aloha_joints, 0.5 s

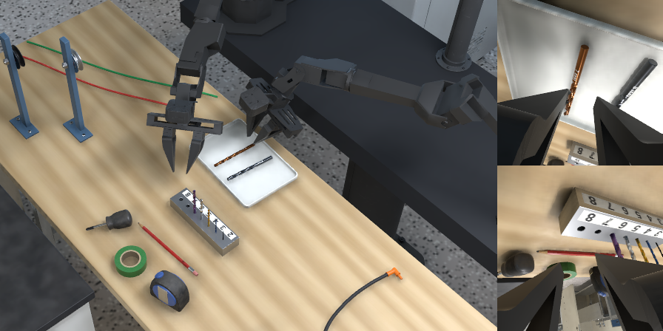R joints 35 33 75 8 30 -10, 575 -97 88, 51 44 -74, -64 77 1, 26. L joints 65 50 45 -20 64 67, 388 -85 56, 43 -20 -88, 9 98 -18, 21. Camera 1212 763 1383, -44 -46 -77, -75 66 3
[1.135, 0.869, 0.780, -0.348, 1.123, 1.173, 0.31, 0.605, 0.576, 1.303, 0.132, 0.530, -0.176, 0.39]

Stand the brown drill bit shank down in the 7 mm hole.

[1.158, 0.947, 0.675, -0.356, 1.164, 1.207, 0.31, 0.605, 0.576, 1.303, 0.132, 0.530, -0.176, 0.39]
